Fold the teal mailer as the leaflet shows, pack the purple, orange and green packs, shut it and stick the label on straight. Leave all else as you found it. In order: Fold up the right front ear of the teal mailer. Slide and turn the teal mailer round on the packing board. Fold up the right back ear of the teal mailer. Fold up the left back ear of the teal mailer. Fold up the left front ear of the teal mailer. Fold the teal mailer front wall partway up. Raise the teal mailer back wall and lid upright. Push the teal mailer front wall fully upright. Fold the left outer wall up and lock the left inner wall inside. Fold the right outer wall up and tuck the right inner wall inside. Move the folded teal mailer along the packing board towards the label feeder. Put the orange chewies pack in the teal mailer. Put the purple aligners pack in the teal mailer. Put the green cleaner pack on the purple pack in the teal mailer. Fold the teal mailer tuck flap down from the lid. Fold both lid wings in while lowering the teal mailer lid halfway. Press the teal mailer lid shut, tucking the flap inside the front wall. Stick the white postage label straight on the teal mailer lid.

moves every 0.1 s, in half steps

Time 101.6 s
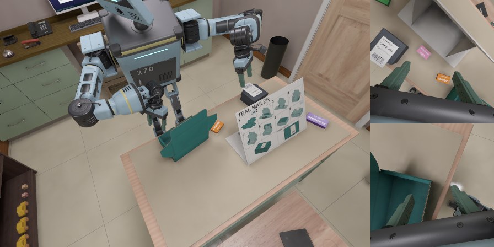C552 R444697394486595473411499545075e385637376 L562658428522595477448492415086e582624509

B494540484
B494540484
B493539484
B493538485
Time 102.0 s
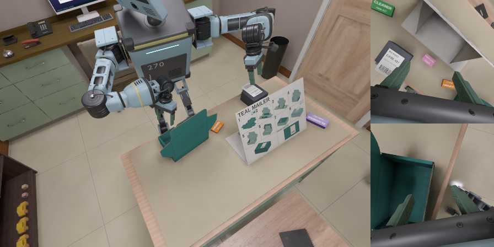C552 R456697404484595474413499550075e395637388 L575658430521595476443492418086e598624511

B494537485
B494536485
B494536485
B495535486
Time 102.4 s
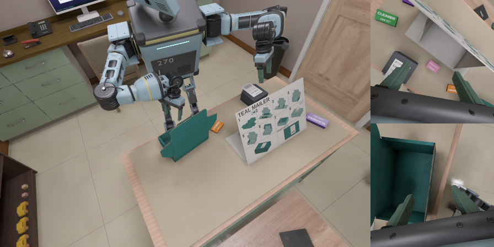C552 R466697411483595474416499554075e404637398 L586658432520595475439492421086e613624511

B495533487
B495531488
B495529488
B495527489
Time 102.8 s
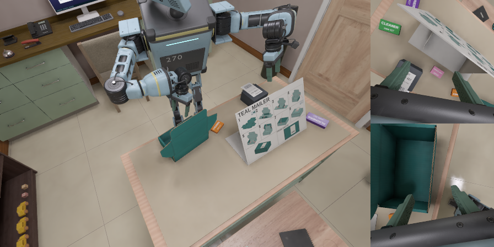C552 R475697417482595475418499557075e413637406 L596658433519595474436491423086e626624511

B495525490
B496523491
B497521492
B497518492
